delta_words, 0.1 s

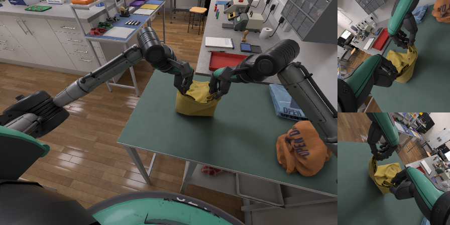R 169 347 352, 0 100 -1, -36 1 93, 0, tips 17 44 122, 22 59 125, 4 58 124, -13 53 122, -28 55 109. L 46 345 379, 1 100 0, -76 0 -65, 0, tips 15 -48 120, 22 -56 125, 5 -55 124, -13 -53 122, -28 -55 109. Base. Head 15 50. Camera 1414, -1 78 62, 100 1 0

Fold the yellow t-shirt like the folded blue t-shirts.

R right 6 up 8 away 27 tipaway 0t502523488i498485494m500494497r500500500l500500500 L right 7 up 7 away 28 tipaway 0t504482490i498514494m500505497r500500500l500500500 B500500500
